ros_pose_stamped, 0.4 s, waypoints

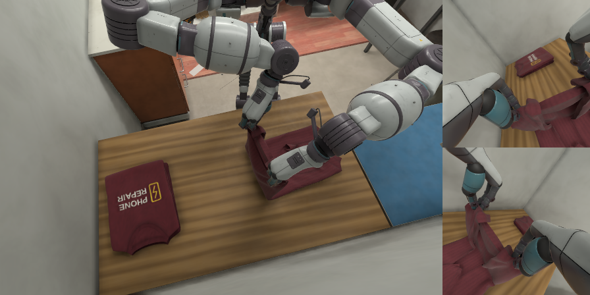R 603 -88 1067, 0 0 -100, 73 -69 0, 0, tips 17 52 151, 27 68 154, 5 69 154. L 794 -13 1068, 0 0 -100, -46 89 0, 0, tips 18 -52 151, 28 -69 154, 6 -67 154. Base. Camera 1017 -164 1801, -40 -5 -92, -3 100 -5
right_pose: {position: {x: 0.6029, y: -0.0881, z: 1.0671}, orientation: {x: 0.918, y: 0.397, z: -0.001, w: 0.000}}
right_gripper: {position: 0.0000}
right_thumb: {thumb_x: 0.0168, thumb_y: 0.0524, thumb_z: 0.1510}
right_index: {index_x: 0.0269, index_y: 0.0683, index_z: 0.1543}
right_middle: {middle_x: 0.0048, middle_y: 0.0694, middle_z: 0.1543}
left_pose: {position: {x: 0.7940, y: -0.0133, z: 1.0682}, orientation: {x: -0.238, y: 0.971, z: 0.001, w: 0.001}}
left_gripper: {position: 0.0000}
left_thumb: {thumb_x: 0.0177, thumb_y: -0.0517, thumb_z: 0.1513}
left_index: {index_x: 0.0278, index_y: -0.0689, index_z: 0.1543}
left_middle: {middle_x: 0.0059, middle_y: -0.0674, middle_z: 0.1539}
base: {forward: 0.0000, left: 0.0000, turn_left: 0.000}

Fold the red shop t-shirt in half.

right_pose: {position: {x: 0.5804, y: -0.0334, z: 1.0682}, orientation: {x: 0.916, y: 0.402, z: -0.002, w: -0.001}}
right_thumb: {thumb_x: 0.0257, thumb_y: 0.0834, thumb_z: 0.1360}
right_index: {index_x: 0.0289, index_y: 0.0453, index_z: 0.1440}
right_middle: {middle_x: 0.0063, middle_y: 0.0576, middle_z: 0.1488}
left_pose: {position: {x: 0.7713, y: 0.0421, z: 1.0688}, orientation: {x: -0.237, y: 0.971, z: 0.003, w: -0.001}}
left_thumb: {thumb_x: 0.0254, thumb_y: -0.0834, thumb_z: 0.1362}
left_index: {index_x: 0.0290, index_y: -0.0449, index_z: 0.1431}
left_middle: {middle_x: 0.0061, middle_y: -0.0572, middle_z: 0.1488}
base: {forward: -0.0001, left: -0.0001, turn_left: 0.000}
